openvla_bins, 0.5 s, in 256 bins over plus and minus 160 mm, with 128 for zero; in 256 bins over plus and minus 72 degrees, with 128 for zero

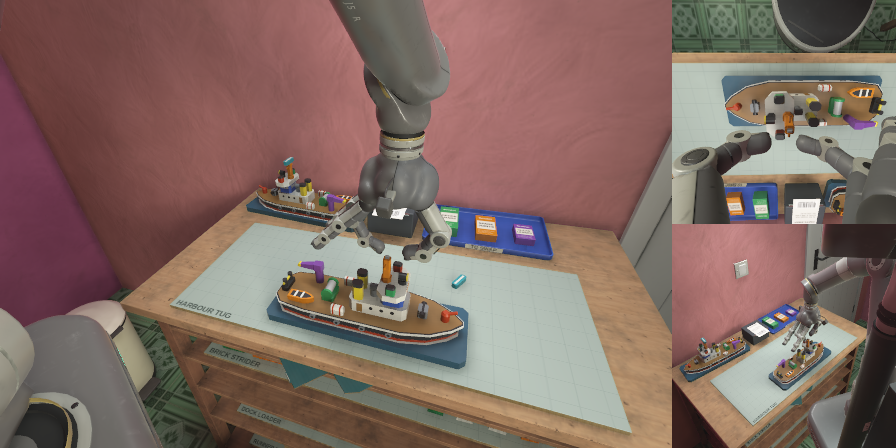R 95 48 558, 3 84 54, -92 -19 35, 29, tips 0 -27 158, 30 123 158, 0 25 160, -30 124 158. Base. Camera 505, -5 -85 -53

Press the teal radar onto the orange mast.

199 107 161 128 145 139 50 128 128 128 128 128 128 128 128 128 128 129 127 128 128 128
